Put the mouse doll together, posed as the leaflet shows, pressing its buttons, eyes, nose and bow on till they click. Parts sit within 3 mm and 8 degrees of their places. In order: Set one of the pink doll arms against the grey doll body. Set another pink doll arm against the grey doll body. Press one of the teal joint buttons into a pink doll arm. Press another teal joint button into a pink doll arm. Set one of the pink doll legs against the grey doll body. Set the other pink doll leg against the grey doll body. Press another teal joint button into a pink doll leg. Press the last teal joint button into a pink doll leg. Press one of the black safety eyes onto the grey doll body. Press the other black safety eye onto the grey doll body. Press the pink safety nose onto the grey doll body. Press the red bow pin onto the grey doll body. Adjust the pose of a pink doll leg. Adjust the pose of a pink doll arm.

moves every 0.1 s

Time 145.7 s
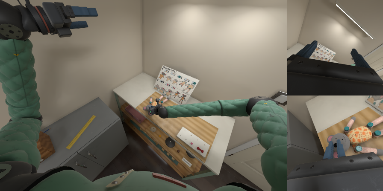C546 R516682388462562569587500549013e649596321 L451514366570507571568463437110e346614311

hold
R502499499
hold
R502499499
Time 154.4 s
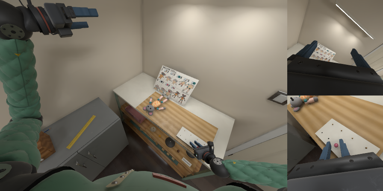C546 R593691313485561577598500519028e693578240 L451514367570507571568463437110e346615312

R498508505
R498506502
R499506500e499504508
R500505499e499503507
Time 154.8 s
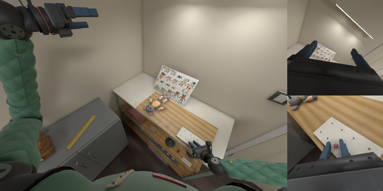C546 R592695314484561577598500519028e693580242 L451514367570507571568463437110e346615312

Re499502506
R499500498
hold
R499499499
R499499500500500500472
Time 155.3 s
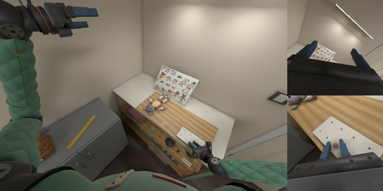C546 R592695314485561577598500519028e692580243 L451514367570507571568463437110e346615312

hold
hold
hold
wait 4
R499496499
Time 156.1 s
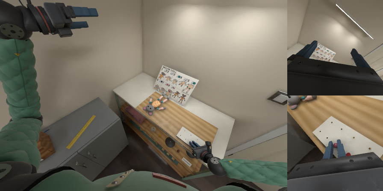C546 R592695314485561577598500519014e692580243 L451514367570507571568463437110e346615312

R499493499
R499490499
R499488499
R497488502500499499500
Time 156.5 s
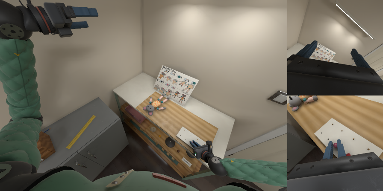C546 R592692314485561577598500519014e693579242 L451514367570507571568463437110e346615312

R493487507500498500500
R484485515500497500500
R477483523500495500500
R469483533500494500500
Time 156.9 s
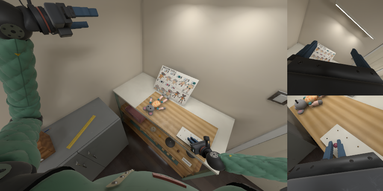C546 R586686321481562577597500524014e693579245 L451514367570507571568463437110e346615312

R466486536500494500500
R463489539501494500500
R463491539501494500500e486514547
R462493539500494500500
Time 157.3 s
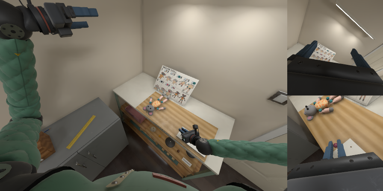C546 R572682337475561575595500532014e688585260 L451514367570507571568463437110e346615312

R462494540500494500500
R462496539500493500500
R463496539500493500500
R463497539500494500500
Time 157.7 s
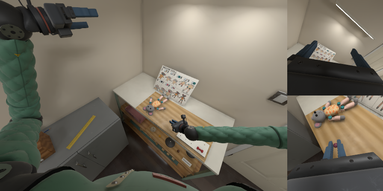C546 R558681351468561572592500540014e681590279 L451514367570507572568463437110e346615311

R463498539500494500500e473505551
R463499539500494500500e472503550
R463499539500494500500e471501548
R464500539500494500500
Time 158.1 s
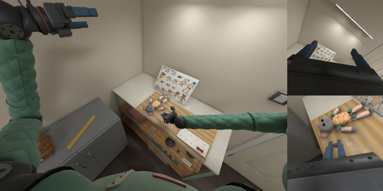C546 R541681370462562569587500549014e670592299 L451514366570507572568463437110e346615311

R464500538500494500500
R467501535500494500500
R473501529500495500500
R481500521500496501500
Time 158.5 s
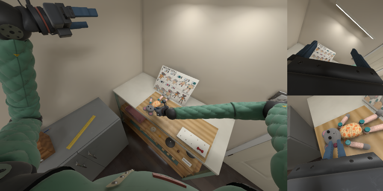C546 R528682384456562565583500555014e658591314 L451514366570507572568463437110e346615311

R489500512
R495499505501499500500
hold
R501499499
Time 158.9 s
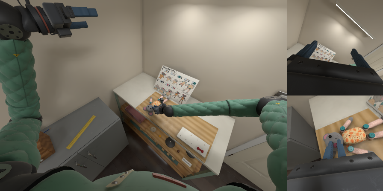C546 R524683389454561564582500558014e655592317 L451514366570507571568463437110e346614311

hold
hold
hold
hold
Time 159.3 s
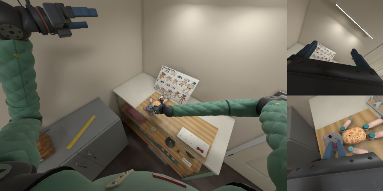C546 R524683389454561565582500558014e655592317 L451514366570507571568463437110e346615311

R502499498
hold
hold
hold
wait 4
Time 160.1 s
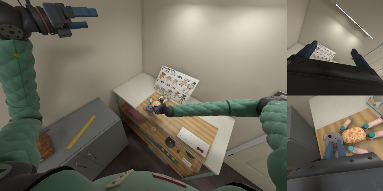C546 R524683389454561565582500558014e655592317 L451514366570507571568463437110e346615311

R495499509
R489500518
R487502519
R490503516
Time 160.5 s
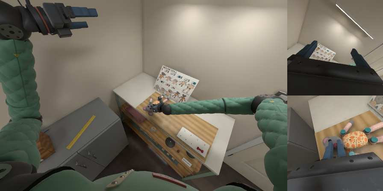C546 R520684395454561564582500558014e651592321 L451514366570507572568463437110e346615311

R494503509
R498503503
R501504499
R502505499
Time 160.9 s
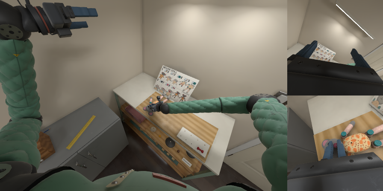C546 R519686397454561564582500558014e649593323 L451514366570507571568463437110e346614311

R501507499
R500508499
R501509499
R501507499
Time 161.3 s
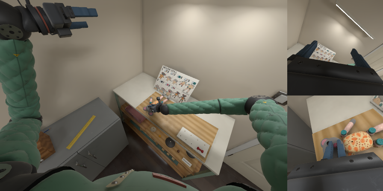C546 R518689398454561565582500558014e648596322 L451514366570507571568463437110e346615311

R501507498
hold
R501502499
R501497499
